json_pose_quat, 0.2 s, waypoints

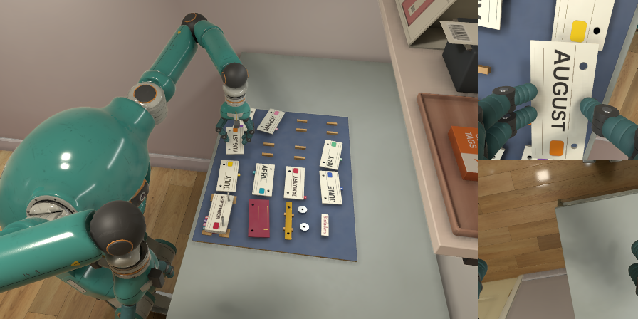R 371 -345 1073, 0 0 -100, 0 100 0, 126, tips 0 -75 146, 12 74 147, -12 74 147. L 338 318 889, 0 0 -100, -96 -28 0, 38, tips 0 29 145, 12 -27 147, -12 -27 147. Base. Camera 615 -610 1754, -19 68 -70, 96 27 0
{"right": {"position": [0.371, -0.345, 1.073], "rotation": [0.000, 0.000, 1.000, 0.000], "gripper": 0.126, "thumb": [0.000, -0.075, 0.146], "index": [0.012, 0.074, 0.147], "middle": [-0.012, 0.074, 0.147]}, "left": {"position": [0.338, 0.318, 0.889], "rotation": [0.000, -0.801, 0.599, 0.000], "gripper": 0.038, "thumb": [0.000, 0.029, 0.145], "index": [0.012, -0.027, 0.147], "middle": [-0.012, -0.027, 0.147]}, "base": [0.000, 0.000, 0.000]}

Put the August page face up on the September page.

{"right": {"position": [0.371, -0.346, 1.073]}, "left": {"position": [0.364, 0.263, 0.909], "rotation": [0.000, -0.961, 0.275, 0.000], "gripper": 0.024, "thumb": [0.000, 0.014, 0.142], "index": [0.012, -0.016, 0.144], "middle": [-0.012, -0.017, 0.144]}}
